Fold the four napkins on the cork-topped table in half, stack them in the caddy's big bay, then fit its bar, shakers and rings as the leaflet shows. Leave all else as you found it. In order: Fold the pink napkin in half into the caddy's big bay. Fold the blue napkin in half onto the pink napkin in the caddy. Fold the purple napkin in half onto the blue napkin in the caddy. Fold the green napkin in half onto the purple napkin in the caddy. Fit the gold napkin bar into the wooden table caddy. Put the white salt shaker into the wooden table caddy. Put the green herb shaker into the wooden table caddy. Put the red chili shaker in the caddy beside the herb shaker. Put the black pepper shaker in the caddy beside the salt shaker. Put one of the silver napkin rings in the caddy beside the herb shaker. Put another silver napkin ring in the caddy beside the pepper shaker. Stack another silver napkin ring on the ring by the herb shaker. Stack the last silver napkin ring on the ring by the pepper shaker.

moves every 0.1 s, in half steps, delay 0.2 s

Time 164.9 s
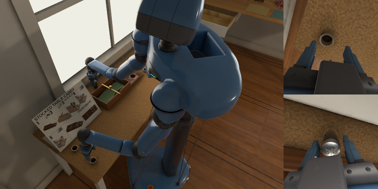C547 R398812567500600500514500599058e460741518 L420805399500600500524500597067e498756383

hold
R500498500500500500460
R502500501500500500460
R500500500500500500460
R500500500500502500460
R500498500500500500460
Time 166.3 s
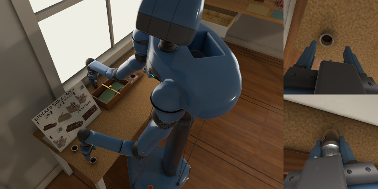C547 R398813567500600500514500599041e460741518 L420805399500600500524500597067e498756383

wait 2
R502486501
R504472501500498500500
R506458502500494500500
R507446505500494500500
R507440505500494500500
R509440506500492500500
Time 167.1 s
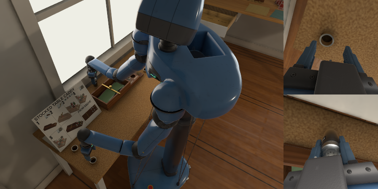C547 R399806567499600500511500599041e461742517 L420805399500600500524500597067e498756383

R520444510501488498500
R535450516501484498500
R553462523502478501500
R566470529504472500500
R573476532504468500500
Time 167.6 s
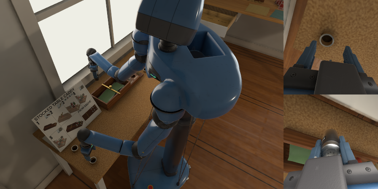C547 R405791571499600501499499600041e464743518 L420805399500600500524500597067e498756383

R575478532504468500500
R575480532506470500500
R576482531506472500500
R578486527503472499500
R578490525501470498500
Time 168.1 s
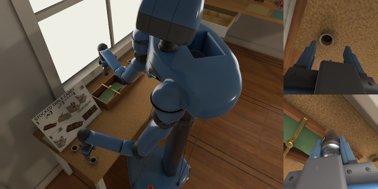C547 R425785580497600506470494595041e474748517 L420805399500600500524500597067e498756383

R577494522501472496500
R575496522503472497500
R576498520501472498500
R578500521501474498500
R578500521501474498500
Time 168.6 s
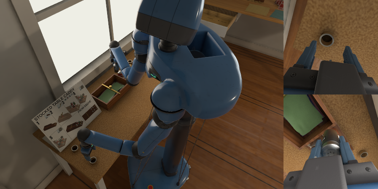C547 R447783586497600507445493583041e484751517 L420805399500600500524500597067e498756383

R576500520501474498500
R576498520501472496500
R576500520501472496500
R564504517501476498500
R550508514499482497500
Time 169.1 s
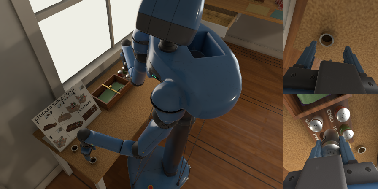C547 R469783592497600506425494566041e492753517 L420805399500600500524500597067e498756383

R533518509495488496500
R517528507493494497500
R507536503493496497500
R502538501494498498500
R500538500
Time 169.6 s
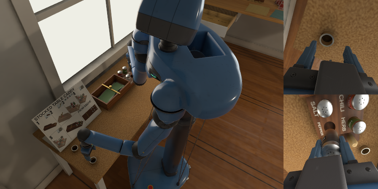C547 R479789595499600502417498556041e495752519 L420805399500600500524500597067e498756383

R500536500
R501534498500500500500
R501530498
R500524500
R500516500
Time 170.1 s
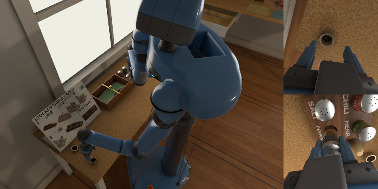C547 R479799595500600500416500555041e496752518 L420805399500600500524500597067e498756383

R500506500
R500500500
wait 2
R500500500
R502504501
R502508501
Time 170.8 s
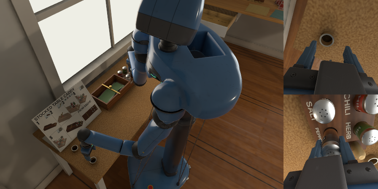C547 R479803595500600500416500555041e496753518 L420805399500600500524500597067e498756383

R500508500
R500508500
R500508500
R500508500
R500508500
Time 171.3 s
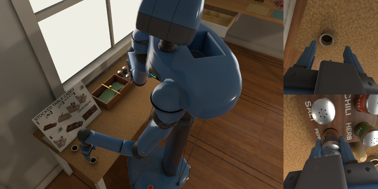C547 R479805596500600500416500555041e496753518 L420805399500600500524500597067e498756383

R500508500
R501508498
R501508498
R500508500
R500508500
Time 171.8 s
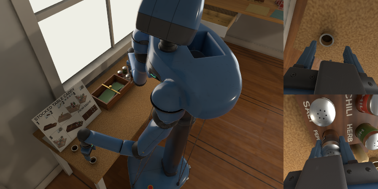C547 R479808596500600500416500555041e496753517 L420805399500600500524500597067e498756383

R500508500
R500506500
hold
hold
R500502500500498500517
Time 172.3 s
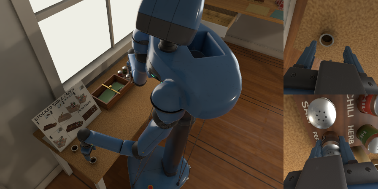C547 R479810596500600500416500555041e496753518 L420805399500600500524500597067e498756383

hold
hold
hold
hold
hold
hold
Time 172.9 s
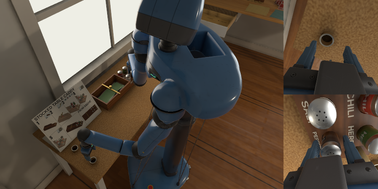C547 R479810596500600500416500554058e496753517 L420805399500600500524500597067e498756383

hold
R500494500
R500482500
R500470500
R500458500
R500452496
R497452486
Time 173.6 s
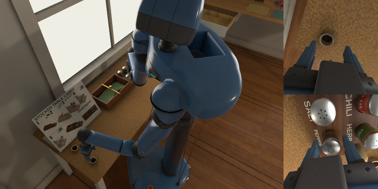C547 R479805596500600500416500554058e496753518 L420805399500600500524500597067e498756383

R495464485
R497484492
hold
hold
hold
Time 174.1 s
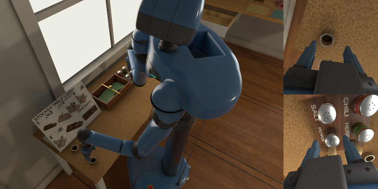C547 R478796593500600500416500554058e495753517 L420805399500600500524500597067e498756383

hold
R486494464500502500500
R473488429500502500503
R470490415
R469496412
R467502411
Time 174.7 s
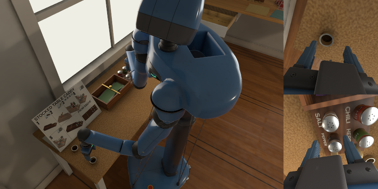C547 R475795586500600500416500555058e496755510 L420805400500600500524500597067e498756383

R466502413
R465502415498500499500
R463504414
R460504413
R458504412500500500503
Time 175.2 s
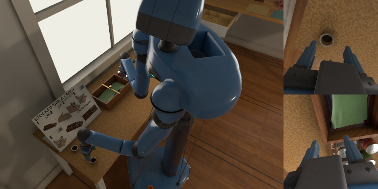C547 R466795561500600500416500555061e499759492 L420805399500600500524500597067e498756383

R455504413
R455506413
R453506412
R453506412
R453506412
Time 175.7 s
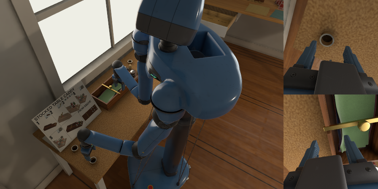C547 R454796537501600501416500555064e506760480 L420805399500600500524500597067e498756383

R451506412
R451506413
R451506413497500501503
R449506413
R449506413
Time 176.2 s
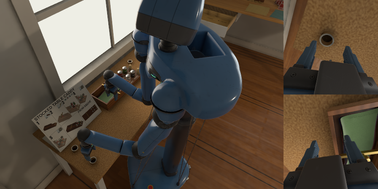C547 R441798512501600501416500555064e511759480 L420805399500600500524500597067e498756383

R451508412
R451506412
R450506411 L501500498
R447506412
R448506414 L501502498
